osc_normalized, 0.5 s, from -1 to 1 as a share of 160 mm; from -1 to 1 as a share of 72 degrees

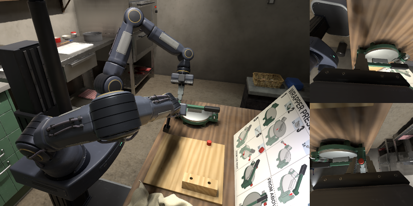R 386 223 74, -5 81 -58, -100 -6 0, 27. L 380 338 77, 4 -57 -82, 100 6 0, 0. Base. Camera 544 -548 562, -28 82 -50, 95 31 -1

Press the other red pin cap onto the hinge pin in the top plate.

[0.020, -0.114, 0.083, -0.013, -0.005, 0.006, 0.51, -0.004, 0.074, 0.098, 0.000, 0.000, 0.000, 1.00, 0.000, 0.000, 0.000]
